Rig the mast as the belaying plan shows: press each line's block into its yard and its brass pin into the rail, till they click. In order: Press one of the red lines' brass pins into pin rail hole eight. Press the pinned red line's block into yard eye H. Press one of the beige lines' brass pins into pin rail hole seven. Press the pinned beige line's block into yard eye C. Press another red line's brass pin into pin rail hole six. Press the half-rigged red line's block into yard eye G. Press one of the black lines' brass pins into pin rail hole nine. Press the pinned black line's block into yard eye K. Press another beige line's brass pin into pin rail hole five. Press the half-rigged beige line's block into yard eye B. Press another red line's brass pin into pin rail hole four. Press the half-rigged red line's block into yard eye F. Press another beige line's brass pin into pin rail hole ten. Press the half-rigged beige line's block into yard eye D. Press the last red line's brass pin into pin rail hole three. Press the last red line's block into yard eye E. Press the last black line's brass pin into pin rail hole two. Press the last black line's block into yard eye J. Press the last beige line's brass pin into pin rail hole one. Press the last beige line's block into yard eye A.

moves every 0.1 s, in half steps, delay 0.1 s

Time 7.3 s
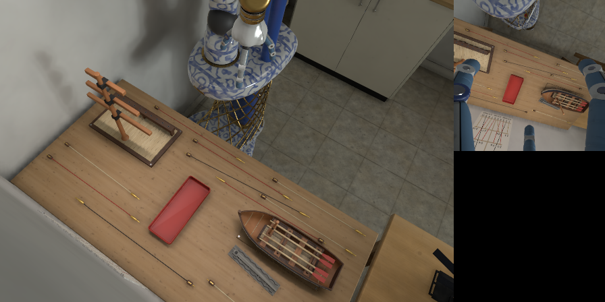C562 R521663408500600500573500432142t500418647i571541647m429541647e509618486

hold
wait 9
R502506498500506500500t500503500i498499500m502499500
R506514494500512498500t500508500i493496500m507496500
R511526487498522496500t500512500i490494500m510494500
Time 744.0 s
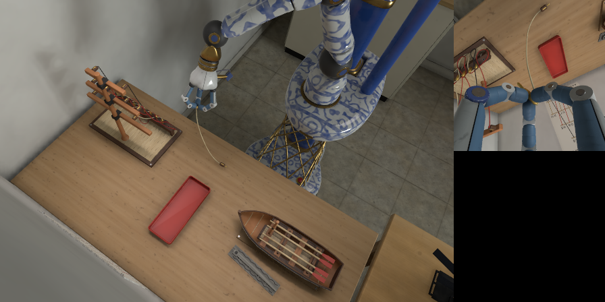C562 R483716408476589461496459409006t500489632i510505632m490505632e570626441

R435548546478522503500
R439552544476524506500
R446556538474526506500
R454562529472528506500
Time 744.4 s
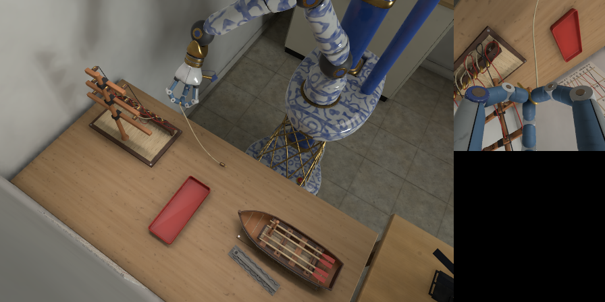C562 R470727417467581452483445418006t500489632i510505632m490505632e558633447

R463568522468532504500
R473572516464534504500
R479574511462536507500
R484570505468532504500
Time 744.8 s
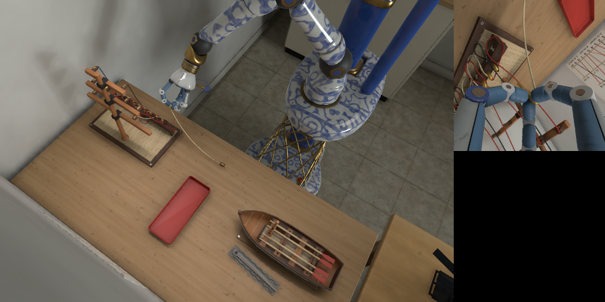C562 R462741422453568443468427439006t500489632i510505632m490505632e547642457

R486566497474526504500
R487554491480518503500
R489540489488510503500
R493526488
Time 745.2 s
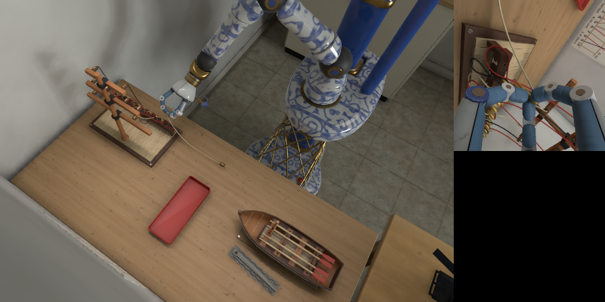C562 R458754421442557442461418459006t500489632i510505632m490505632e540651462

R497516490
R498506494
hold
hold
